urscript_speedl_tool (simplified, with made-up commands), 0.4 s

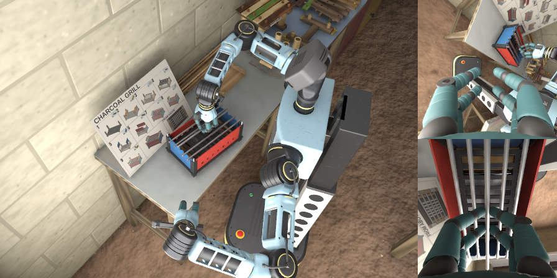R 21 1216 888, -1 100 0, 68 1 -73, 2, tips 19 -9 130, 19 9 130, -19 9 130, -19 -9 130. L -28 1057 437, 7 77 64, 9 -64 76, 20, tips 19 18 131, 19 -18 131, -19 -18 131, -19 18 131. Base. Camera 2157, 2 83 56, 100 -3 0

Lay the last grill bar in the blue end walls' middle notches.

right: speedl(in_tool([0.000, 0.002, 0.002, 0.00, 0.00, 0.00]), a=5)
right: rq_move(255)
right: set_thumb([0.000, 0.000, 0.000])
right: set_index([0.000, 0.000, 0.000])
right: set_middle([0.000, 0.000, 0.000])
right: set_ring([0.000, 0.000, 0.000])
left: speedl(in_tool([0.000, 0.000, 0.000, 0.00, 0.00, 0.00]), a=5)
left: rq_move(209)
left: set_thumb([0.000, 0.000, 0.000])
left: set_index([0.000, 0.000, 0.000])
left: set_middle([0.000, 0.000, 0.000])
left: set_ring([0.000, 0.000, 0.000])
set_base([0.000, 0.000, 0.000])
